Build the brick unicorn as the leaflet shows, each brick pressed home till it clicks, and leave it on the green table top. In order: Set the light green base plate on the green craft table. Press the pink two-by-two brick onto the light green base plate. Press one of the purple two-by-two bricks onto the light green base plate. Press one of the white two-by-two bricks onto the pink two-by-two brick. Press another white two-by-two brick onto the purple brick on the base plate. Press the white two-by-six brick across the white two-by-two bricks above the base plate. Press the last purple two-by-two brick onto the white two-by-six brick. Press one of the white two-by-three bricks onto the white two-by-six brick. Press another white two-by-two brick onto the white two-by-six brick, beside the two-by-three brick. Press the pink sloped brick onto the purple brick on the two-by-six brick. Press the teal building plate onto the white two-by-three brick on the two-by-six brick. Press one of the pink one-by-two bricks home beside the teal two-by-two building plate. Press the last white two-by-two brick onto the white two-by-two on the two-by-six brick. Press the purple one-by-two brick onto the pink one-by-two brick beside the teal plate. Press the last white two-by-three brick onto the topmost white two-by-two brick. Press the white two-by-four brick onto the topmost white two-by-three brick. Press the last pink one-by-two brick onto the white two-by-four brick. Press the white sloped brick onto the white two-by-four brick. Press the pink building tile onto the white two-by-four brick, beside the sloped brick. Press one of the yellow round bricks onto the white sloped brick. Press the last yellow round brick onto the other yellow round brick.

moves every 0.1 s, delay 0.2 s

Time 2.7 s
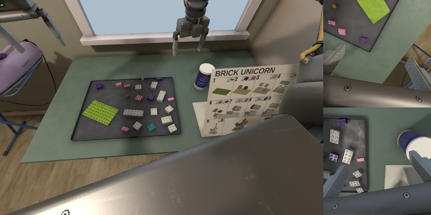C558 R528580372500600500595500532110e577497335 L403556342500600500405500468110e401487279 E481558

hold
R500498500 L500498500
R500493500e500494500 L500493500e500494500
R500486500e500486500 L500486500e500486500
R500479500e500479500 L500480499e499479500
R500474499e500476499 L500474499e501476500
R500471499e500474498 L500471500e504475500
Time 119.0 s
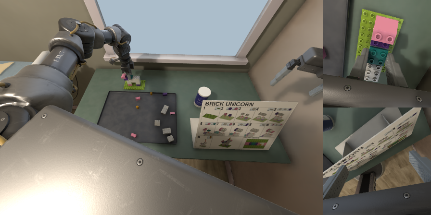C559 R614580318500600500592500461110e626498258 L443653408500600500504500600030e425557355 E523558

L500500500
hold
L499500500500500500517
hold
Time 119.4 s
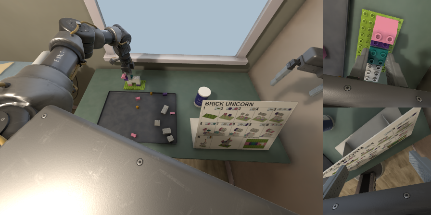C559 R614580318500600500592500461110e626498258 L443653408500600500504500600030e425557355 E523558

hold
L500500500
hold
hold
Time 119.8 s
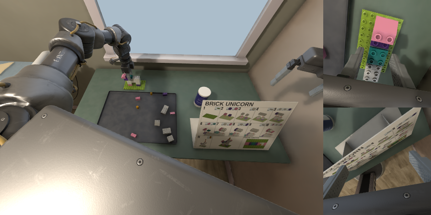C559 R614580318500600500592500461110e626498258 L443653408500600500504500600047e425557355 E523558

L500496500
L500490500
L501479498500503500500e493481500
L502469495500509500500
L506471485500519500500
L512486471500530500500
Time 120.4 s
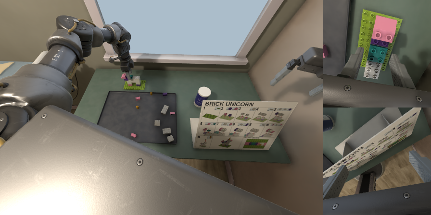C559 R614580318500600500592500461110e626498258 L443651408500600500504500600047e424554355 E523558

L516506460500540500500
L518519455499546500500
L519525453499548500500
L520527452499549500500
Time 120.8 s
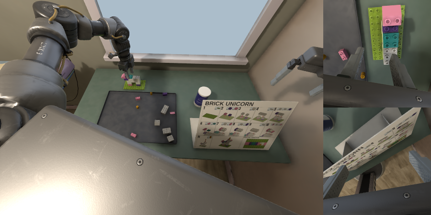C559 R614580318500600500592500461110e626497258 L447643399500600501540500592047e416546354 E523558

L519527454500548499500
L517529457499545499500e499519500
L513528467499534500500e498524498
L508524482500518500500
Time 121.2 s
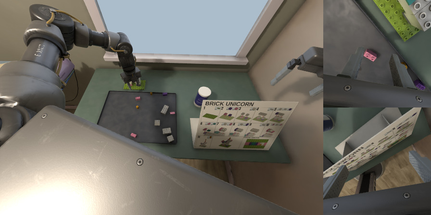C559 R614580318500600500592500461110e626497258 L455653381500600500587500549047e413548353 E523558

L503516494
hold
hold
hold
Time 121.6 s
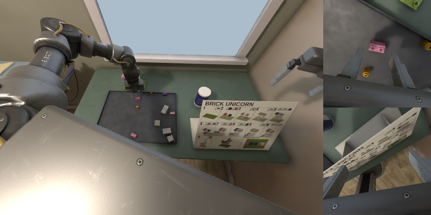C559 R614580318500600500592500461110e626498258 L458663372500600500598500519047e414556353 E523558

hold
hold
L499500500
L499500500
hold
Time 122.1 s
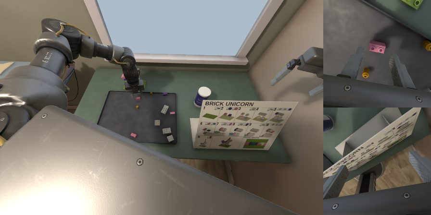C559 R614580318500600500592500461110e626498258 L458663372500600500598500520047e414556353 E523558

hold
L499503500
L499508500
L499515500
L500519500
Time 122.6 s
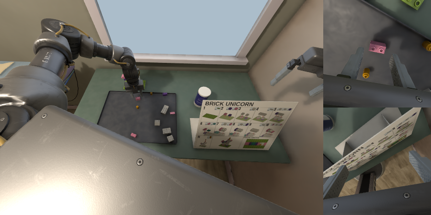C559 R614580318500600500592500461110e626498258 L458663372500600500598500520047e413557353 E523558

L500517500
L500512500
L500506500
hold
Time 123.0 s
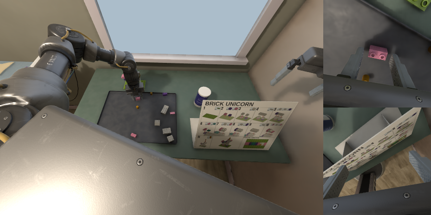C559 R614580318500600500592500461110e626498258 L458670372500600500598500520047e415561353 E523558

hold
hold
L500500500500500500479
hold
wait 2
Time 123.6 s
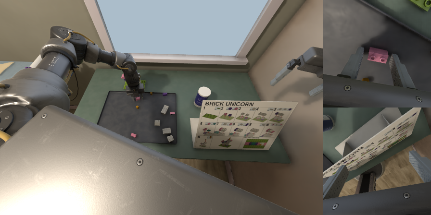C559 R614580318500600500592500461110e626498258 L458671372500600500598500520047e415562353 E523558

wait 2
L500499499500500500494
hold
L500500500
hold
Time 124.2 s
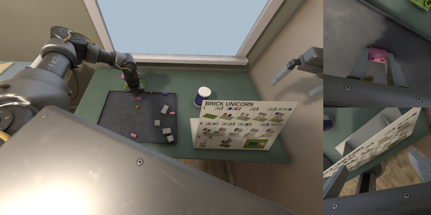C559 R614580318500600500592500461110e626498258 L458671372500600500598500520030e415562353 E523558

hold
L500493500
L500484501500499500500
L499470506500493500500
L497460513500484500500
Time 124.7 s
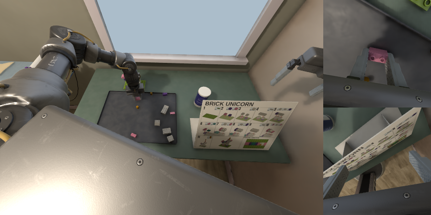C559 R614580318500600500592500461110e626498258 L458670372500600500598500520030e415562352 E523558

L494459525500469500500e495476500
L493464535499458500500
L491469542499452500500
L491473545500451500500
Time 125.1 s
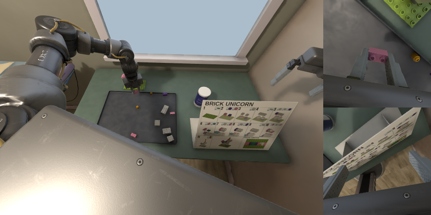C559 R614580318500600500592500461110e626498258 L456656379500600500588500547030e412554353 E523558

L490474546500450501500
L491476545500452501500
L492480542501459500500
L493489536501468500500
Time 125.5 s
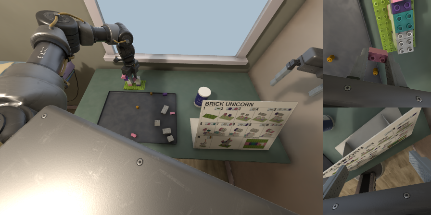C559 R614580318500600500592500461110e626498258 L453645396500600499541501591030e416551354 E523558

L495501523500481501500
L497510510
L499510502
hold
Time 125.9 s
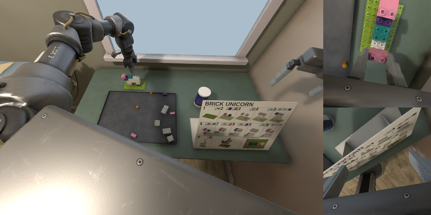C559 R614580318500600500592500461110e626498258 L450642408500600499504501600030e426552356 E523558

L500501500
hold
hold
L501501500
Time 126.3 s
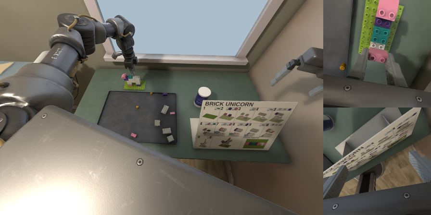C559 R614580318500600500592500461110e626498258 L450644408500600499504501600030e428554356 E523558

L501503499501501500500
L500508499
L499513499
L499514500
L498512500
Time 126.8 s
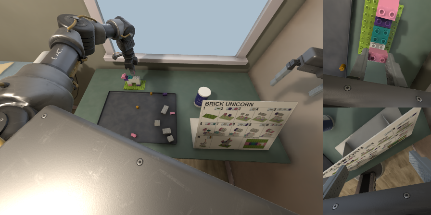C559 R614580318500600500592500461110e626498258 L450646408500600500505500600030e427555356 E523558

L498508500
L499505500
L501502500
hold
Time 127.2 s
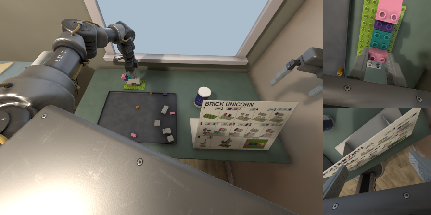C559 R614580318500600500592500461110e626498258 L450651408500600500505500600030e428558356 E523558

L500500501
L499501501
L498500500
L499500498
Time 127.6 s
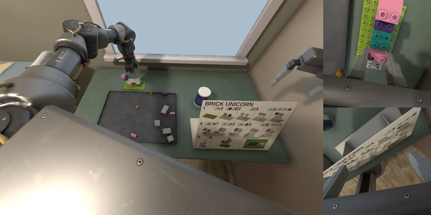C559 R614580318500600500592500461110e626498258 L450651408500600500505500600030e429558356 E523558

L500500498
L502500499
L501500500
L499501501
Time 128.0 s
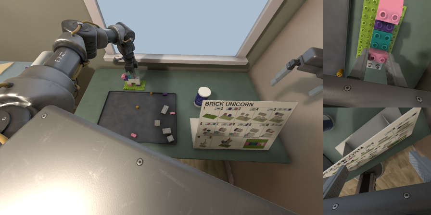C559 R614580318500600500592500461110e626498258 L450651408500600500505500600030e428558356 E523558

L499502501
L499505500
L499506500
L499507500
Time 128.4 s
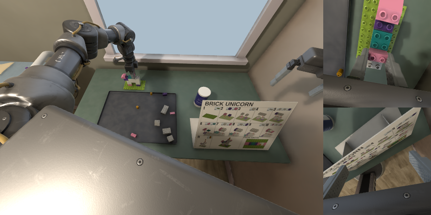C559 R613580318500600500592500461110e626498258 L450651408500600500505500600030e428558356 E523558

hold
hold
L499503500
L500501500
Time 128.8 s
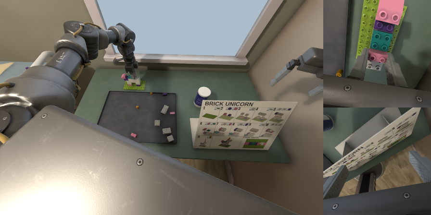C559 R613580318500600501592500461110e626498258 L450652409500600500505500600030e429559356 E523558

hold
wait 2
L499501500500500500515
hold
hold
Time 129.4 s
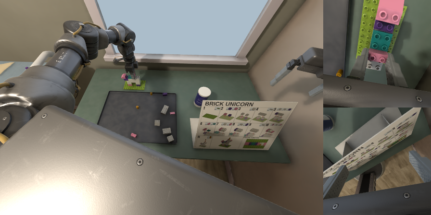C559 R614580318500600500592500461110e626498258 L450652408500600500505500600030e429559356 E523558

L500500500
L500495500
L500488500
L504480494500502500500
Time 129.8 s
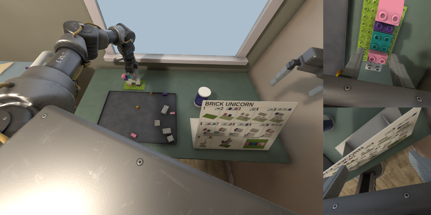C559 R614580318500600500592500461110e626498258 L450652408500600500505500600045e429559356 E523558

L511475482500505500500e480478498
L520480465500510500500
L528493449499515500500
L535504439499520500500
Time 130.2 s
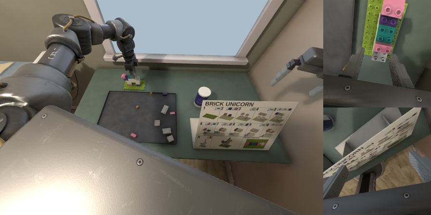C559 R614580318500600500592500461110e626497257 L452644404500600501509499600045e425554355 E523558

L538509435499522500500
L539511433499522500500
L539511433499521500500e511505502
L539511433500522499500e519507504
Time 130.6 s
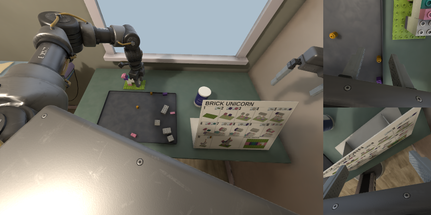C559 R614579318500600500592500461110e626497258 L465645381499600500535500594045e417552354 E523558

L539511433500522499500e527509505
L538512433499522500500e537511506
L539510435499522500500e547506506
L539511434499522500500e558504504
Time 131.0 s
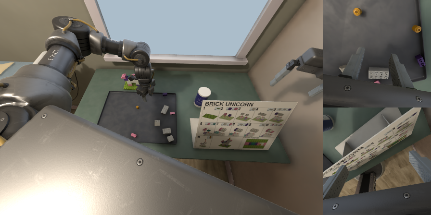C559 R614580318500600500592500461110e626498258 L480650355500600501560499580045e424555355 E523558

L538510434499522500500e563507500
L538511433500522500500e569513495
L538510434500522500500
L536511437500519500500e574511484
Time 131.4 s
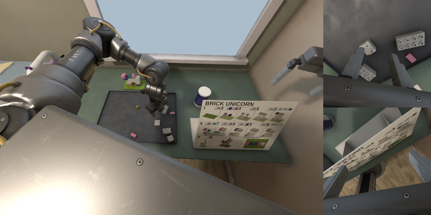C559 R614580318500600500592500461110e626497258 L495653330500600500581500559045e445557357 E523558

L533513443499515500500e571508478
L525516457500510500500e553511480
L514517476e528515486
L505514491
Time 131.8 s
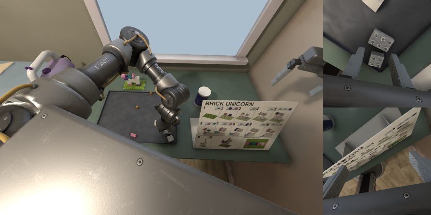C559 R613580318500600500592500461110e626497258 L508658306500600500592500538045e473562351 E523558

hold
hold
hold
hold
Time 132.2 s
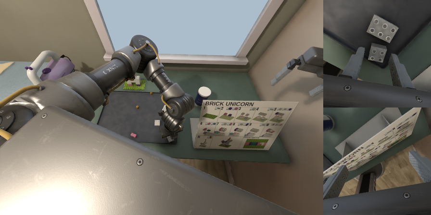C559 R614580318500600500592500461110e626497257 L511663302500600500593500536045e481567347 E523558

hold
hold
L499500500500500500494
hold
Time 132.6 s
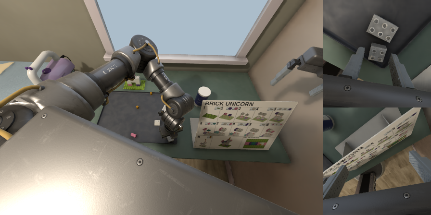C559 R613580318500600500592500461110e626497258 L511663302500600500593500536045e481567347 E523558

hold
hold
L501502499
L502505498
L503511498500501500500
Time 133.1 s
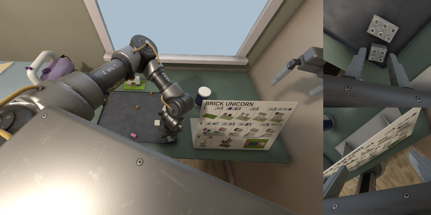C559 R614580318500600500592500461110e626497258 L511663302500600500593500536039e481567347 E523558

L503517497
L502519498
L501516499
L500509500
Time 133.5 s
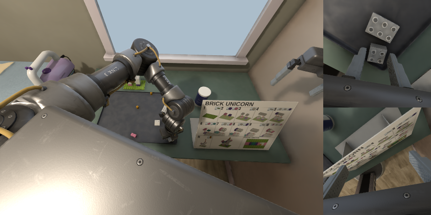C559 R614580318500600500592500461110e626497258 L512667301500600500594500535039e481570346 E523558

L500504500
L500501500
hold
hold
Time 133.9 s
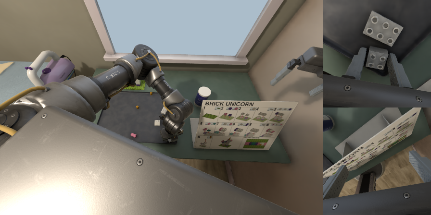C559 R614580318500600500592500461110e626497258 L512671301500600500594500535039e481574345 E523558

L500500500500500500488
hold
hold
L500500500500500500494
hold
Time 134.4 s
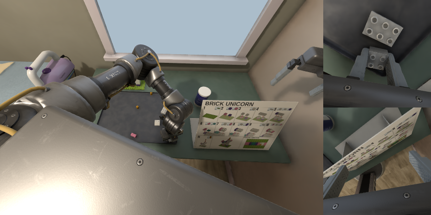C559 R614580318500600500592500461110e626497258 L512671301500600500594500535031e481574345 E523558

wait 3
L500493500
L499484500
L498469503500498500500
L494460510499495500500
L486460527499489500500e473461518
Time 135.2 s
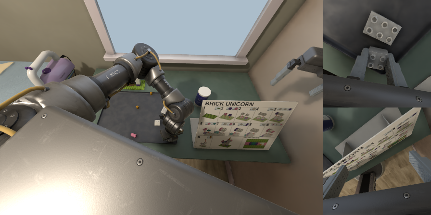C559 R614580318500600500592500461110e626497258 L512669301500600500593500535030e481572345 E523558

L476468544500484500500e454464522
L468479556500481500500e438472522
L465486561500480500500
L465489563500480500500
